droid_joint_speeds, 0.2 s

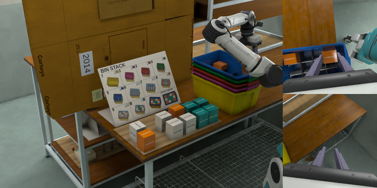R joints 145 73 -106 115 106 -93 57, 424 -327 1209, 45 9 -89, -20 -96 -20, 38. L joints -32 130 51 112 -49 80 -8, 383 212 1129, 0 -17 -98, -83 -55 10, 60. Torso joints 389. Base. Camera -1342 894 1869, 89 -6 -45, -8 -100 -2

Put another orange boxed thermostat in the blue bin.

[0.00, 0.00, 0.00, 0.00, 0.00, 0.00, 0.00, 0.70, -0.05, -0.02, -0.05, 0.05, -0.06, -0.08, -0.01, 0.57, 0.000, 0.000, 0.000, 0.00]
